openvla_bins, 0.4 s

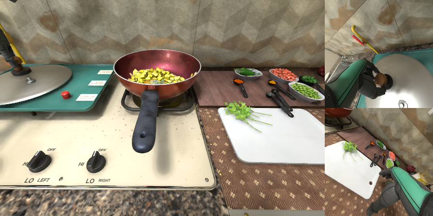R 451 40 261, 0 76 65, 0 -65 76, 96, tips 15 -12 123, 21 106 124, 4 106 125, -13 107 122, -28 104 102. L -489 -156 444, -1 76 65, 64 50 -58, 23, tips 15 -21 125, 15 -74 126, 6 -43 74, -10 -40 66, -21 -39 60. Base. Head 0 24. Camera 305, 0 -76 -65

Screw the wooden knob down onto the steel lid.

128 128 128 128 128 128 255 128 128 128 128 128 128 128 128 128 128 128 128 128 128 128 128 128 128 128 128 128 16 129 124 127 129 133 127 128 128 126 128 127 126 129 128 126 128 128 128 128 128
